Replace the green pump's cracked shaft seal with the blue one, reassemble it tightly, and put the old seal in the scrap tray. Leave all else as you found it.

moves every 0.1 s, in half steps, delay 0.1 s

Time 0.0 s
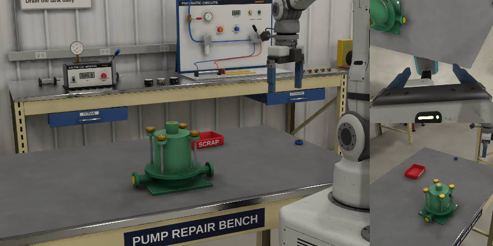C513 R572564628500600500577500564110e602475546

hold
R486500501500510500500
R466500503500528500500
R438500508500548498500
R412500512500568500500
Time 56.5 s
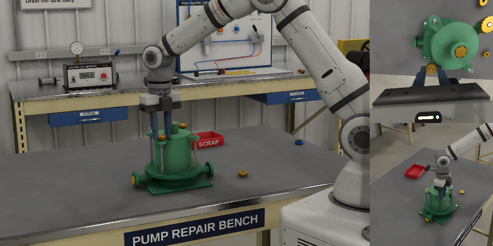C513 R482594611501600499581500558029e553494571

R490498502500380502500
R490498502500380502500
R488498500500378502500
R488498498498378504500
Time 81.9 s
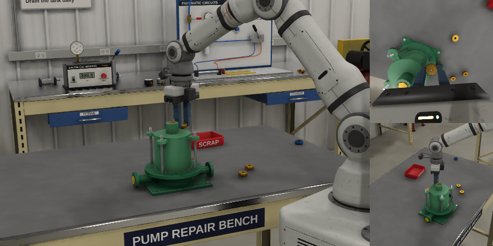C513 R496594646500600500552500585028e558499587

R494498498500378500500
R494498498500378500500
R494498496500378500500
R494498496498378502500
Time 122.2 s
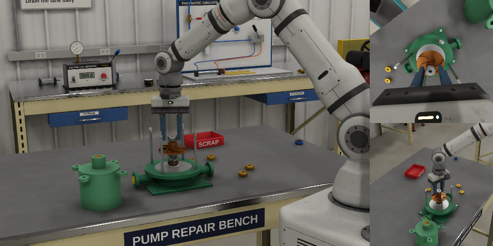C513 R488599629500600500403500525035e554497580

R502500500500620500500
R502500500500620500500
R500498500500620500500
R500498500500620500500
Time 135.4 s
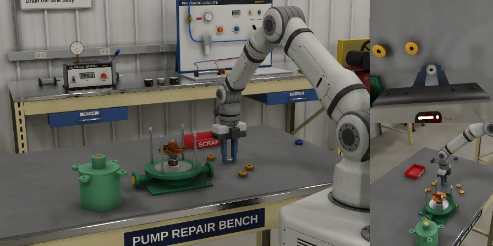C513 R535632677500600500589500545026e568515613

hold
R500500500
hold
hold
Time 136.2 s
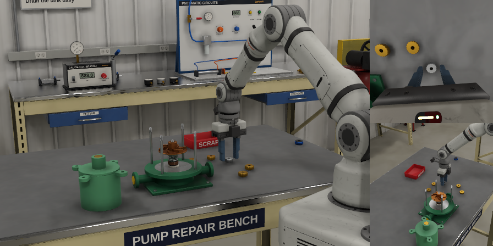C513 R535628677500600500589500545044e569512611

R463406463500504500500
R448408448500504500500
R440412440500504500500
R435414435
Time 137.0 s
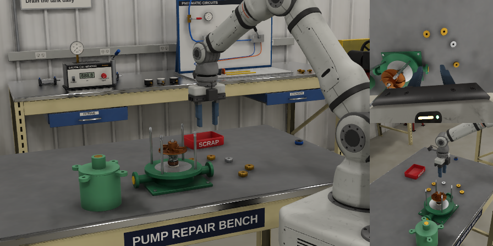C513 R514594655500600501591500541044e566496590

R417458419500504500500
R413474415500504500500
R421504423498504500500
R437548438498504500500
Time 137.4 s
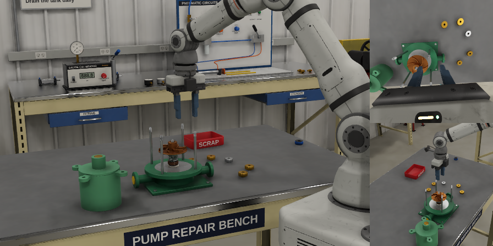C513 R497585638500600501593499538044e562493580

R458576460
R481580481500502502500
R496566494
R502550500
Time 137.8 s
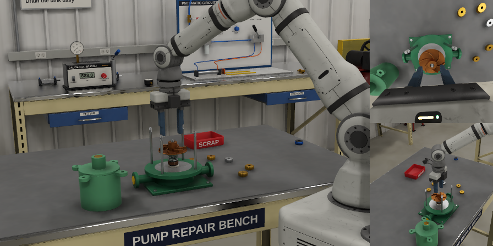C513 R488597629500600500593500536044e554497579

R500530500500500500472
R500514500
hold
hold
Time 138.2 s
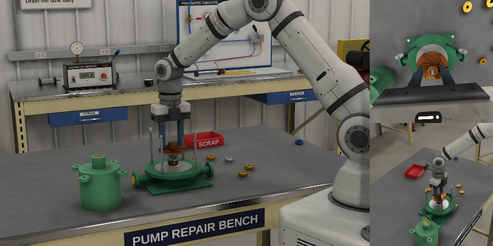C513 R488605629500600500593500536044e552499581

hold
hold
hold
hold
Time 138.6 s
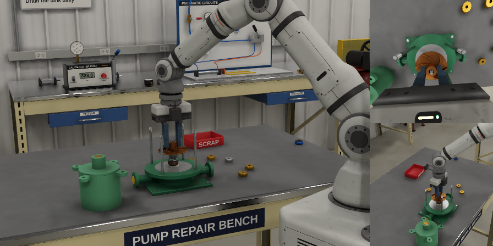C513 R488605629500600500593500536028e552499581

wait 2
R496476498
R496452498
R496430498
R500420500
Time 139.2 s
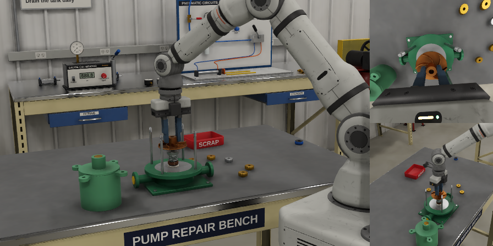C513 R488597629500600500593500536028e554497579

R518412503
R538412504
R574440507
R604476510
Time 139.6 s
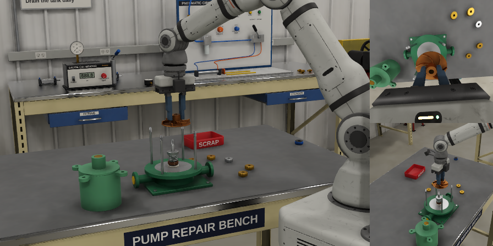C513 R493582629500600500593500536028e560492576

R621508513
R621524511
R615538511
R611548512
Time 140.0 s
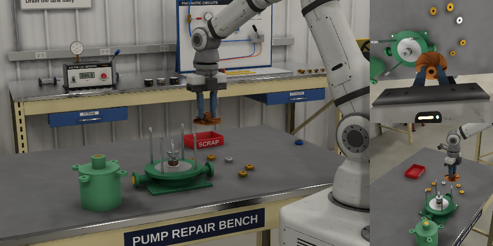C513 R518585632500600500593500536028e574485573

R607558512
R604564510
R602566510
R602566510
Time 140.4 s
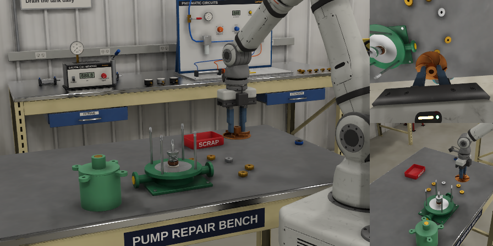C513 R540598635500600500593500536028e581483574

R600568510
R596572508
R580578507
R562582506
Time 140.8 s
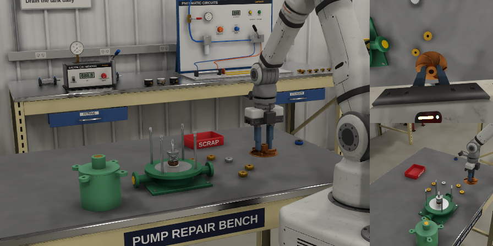C513 R563615638500600500593500535028e586486583

R536574505
R514562501
R502542500500500500500
R498526498
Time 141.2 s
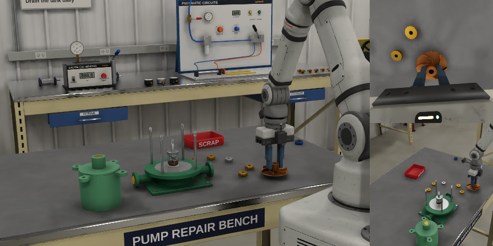C513 R567628639500600500593500535028e585490592

hold
R500500500
hold
hold
R500500500500500500517
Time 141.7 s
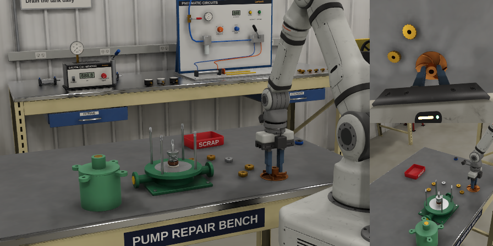C513 R567630639500600500593500535028e585492594

hold
hold
hold
hold
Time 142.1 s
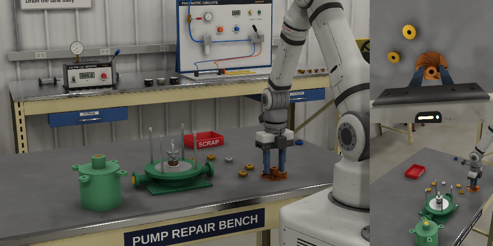C513 R567630639500600500593500535045e584492594

hold
R500496500
R500478500
R498452500
R484426497
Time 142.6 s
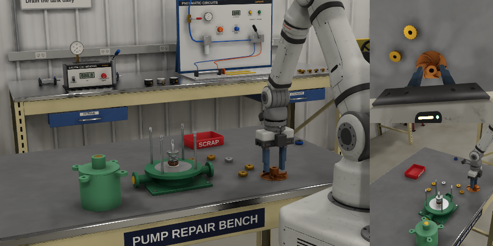C513 R567626639500600500593500535045e586490591

R464410495500500500508
R438408494
R420414491
R406422490
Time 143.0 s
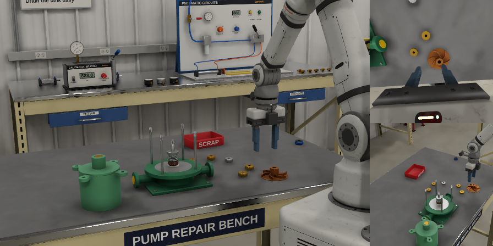C513 R558609637500600500593500535053e586485581

R400428490
R394440490
R387450489
R381464489
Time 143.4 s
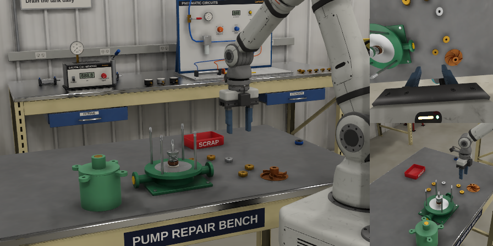C513 R536595635500600500593500536053e582483574

R379476487
R377488487
R375494487
R375500487
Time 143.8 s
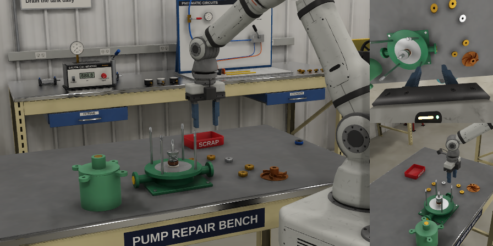C513 R507590631501600500593500536053e567488576

R383508489
R414534491
R450562496
R480576499
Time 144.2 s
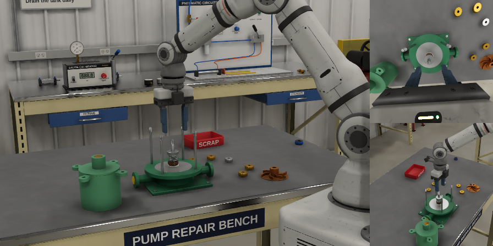C513 R489595629501600500593499536053e557495578

R494572500
R500558500
R502542500500500500472
R502520500
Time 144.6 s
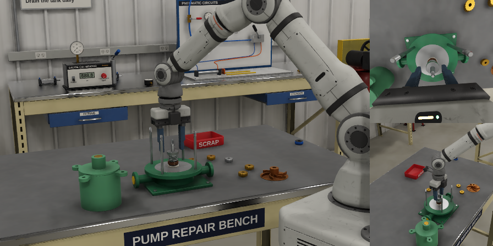C513 R488610629500600500593500536053e550501582

hold
hold
hold
hold
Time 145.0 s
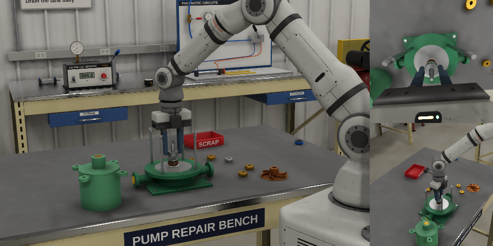C513 R488610629500600500593500536035e550501583

hold
hold
R496476498
R496450498
R496428498
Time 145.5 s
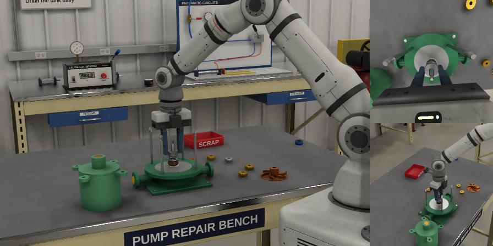C513 R488609629501600500593499536035e551501582

R498420500
R514418509
R535422523
R568452543
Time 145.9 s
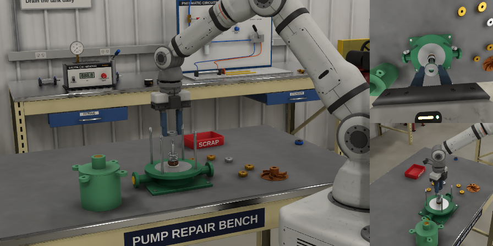C513 R489594629500600500593500536035e556496579

R592492560
R603526568
R601546566
R592564558
